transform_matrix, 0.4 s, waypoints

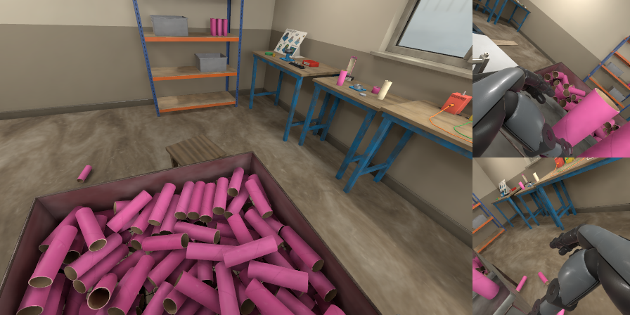R 369 -331 372, 76 47 -45, 49 -87 -8, 96, tips 17 -13 122, 29 106 123, 6 107 125, -18 107 121. L 479 465 351, 75 -61 -26, -63 -78 1, 74, tips 17 -2 123, 28 -92 125, 6 -92 125, -17 -92 121. Base. Camera 742 222 829, 74 -28 -62, -31 -95 5
right matrix: 0.428 0.486 0.762 0.369 0.159 -0.870 0.466 -0.331 0.890 -0.078 -0.450 0.372; gripper: 0.096; thumb: 0.017 -0.013 0.122; index: 0.029 0.106 0.123; middle: 0.006 0.107 0.125; ring: -0.018 0.107 0.121
left matrix: 0.205 -0.631 0.748 0.479 -0.160 -0.776 -0.610 0.465 0.966 0.005 -0.260 0.351; gripper: 0.074; thumb: 0.017 -0.002 0.123; index: 0.028 -0.092 0.125; middle: 0.006 -0.092 0.125; ring: -0.017 -0.092 0.121
base: 0.000 0.000 0.000

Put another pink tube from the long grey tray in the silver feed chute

left matrix: 0.207 -0.633 0.746 0.515 -0.163 -0.774 -0.611 0.433 0.965 0.004 -0.263 0.339; gripper: 0.075
